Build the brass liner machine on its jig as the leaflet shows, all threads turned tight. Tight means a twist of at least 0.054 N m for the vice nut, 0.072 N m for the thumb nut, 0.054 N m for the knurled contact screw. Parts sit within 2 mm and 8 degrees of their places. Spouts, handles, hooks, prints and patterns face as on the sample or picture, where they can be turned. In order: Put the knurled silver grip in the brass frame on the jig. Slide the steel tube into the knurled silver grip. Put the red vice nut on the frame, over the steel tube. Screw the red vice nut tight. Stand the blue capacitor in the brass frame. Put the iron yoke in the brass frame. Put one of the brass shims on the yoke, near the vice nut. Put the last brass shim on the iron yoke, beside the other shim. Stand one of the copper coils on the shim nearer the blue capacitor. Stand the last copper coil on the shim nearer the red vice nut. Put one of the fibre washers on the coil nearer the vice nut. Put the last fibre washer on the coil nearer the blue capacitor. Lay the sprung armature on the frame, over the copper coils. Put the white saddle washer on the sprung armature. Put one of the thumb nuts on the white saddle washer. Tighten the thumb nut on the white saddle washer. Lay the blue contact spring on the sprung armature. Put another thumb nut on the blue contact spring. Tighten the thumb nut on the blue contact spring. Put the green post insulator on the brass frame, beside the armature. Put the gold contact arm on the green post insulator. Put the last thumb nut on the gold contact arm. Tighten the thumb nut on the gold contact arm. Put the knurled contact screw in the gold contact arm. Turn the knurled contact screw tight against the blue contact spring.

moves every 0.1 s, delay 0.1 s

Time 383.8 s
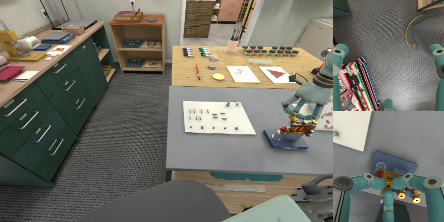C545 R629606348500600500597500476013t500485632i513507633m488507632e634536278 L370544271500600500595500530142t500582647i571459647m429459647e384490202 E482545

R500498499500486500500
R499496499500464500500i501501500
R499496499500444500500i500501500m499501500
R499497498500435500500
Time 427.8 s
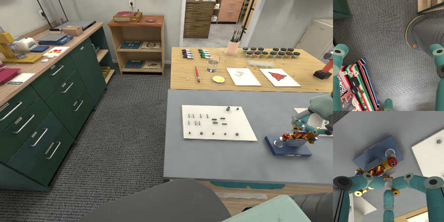C545 R627604332500599514438489578015t500484633i513508633m487508633e640561257 L370544271500600500595500530142t500582647i571459647m429459647e384489202 E482545

R500499499500433490500
R500499499500433491500e499511502
R499499499500433491500
R499498499500433491500e498514505
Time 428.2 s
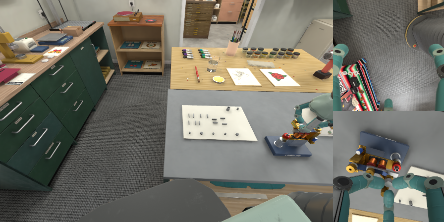C545 R627605332501599514402498519015t500484633i513508633m487508633e640563257 L370544271500600500595500530142t500582647i571459647m429459647e384489202 E482545

R500498499500433490500
R500498499500433490500
R500499499500433490500e498511505
R500499498500433490500
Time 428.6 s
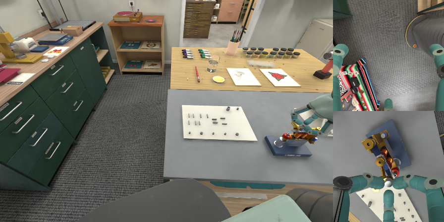C545 R627605333500599514425510435015t500484633i513508633m487508633e639568259 L370544271500600500595500530142t500582647i571459647m429459647e384489202 E482545

R500499499500433490500e497514506
R500498499500432490500
R499498499500432491500e497512506
R499498499500433491500e496514507
